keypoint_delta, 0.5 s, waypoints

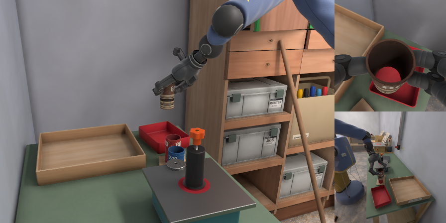R 1 298 1064, -52 69 50, 70 0 72, 45, tips 0 -35 161, 15 32 159, -15 32 160. Camera 1338, 1 34 94, 100 -2 0

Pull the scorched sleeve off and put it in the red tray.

R481589559522499532511499501t500518492i500487495m500484494
